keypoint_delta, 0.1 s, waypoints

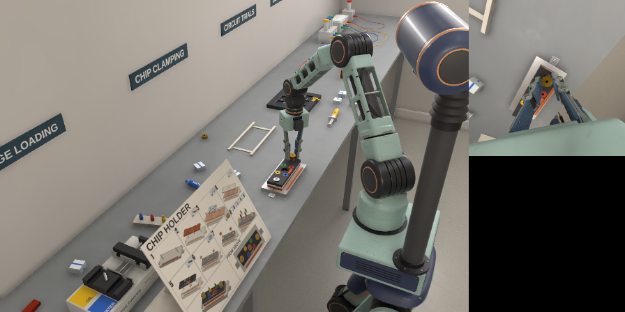R 188 938 1444, -1 100 -1, 95 1 30, 25. Base. Camera 1011, -2 55 84, 100 4 0

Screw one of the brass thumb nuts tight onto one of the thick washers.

R499500500512501535492500463 B500500500
